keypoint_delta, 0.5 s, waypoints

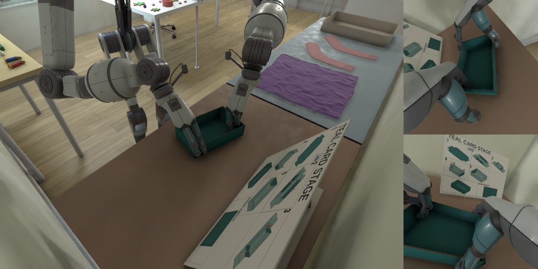R -22 557 543, 27 96 1, 40 -10 -91, 119, tips 23 -24 146, 31 132 153, 7 130 155. L 141 560 649, 11 97 21, 42 -24 88, 46, tips 22 -11 153, 21 -101 155, 8 -53 90. Base. Camera 596, 1 71 71, 100 -2 0

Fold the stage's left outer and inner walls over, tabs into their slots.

R500504497501498498497501505t497504501i499493502m499499499 L499520499500499507497502499t500500500i500496500m499498506 B500500500
